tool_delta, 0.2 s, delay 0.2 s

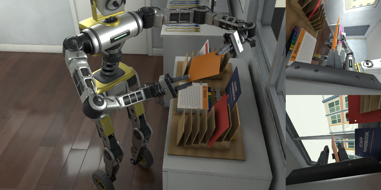R 162 806 1114, 91 -40 -12, 39 92 -10, 30. L 316 753 1240, -78 27 -56, -39 -91 10, 1. Base. Camera 1894, -3 62 78, 100 5 0

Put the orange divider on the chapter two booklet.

R501500506501500500470 L500501500500500500499 B500500500
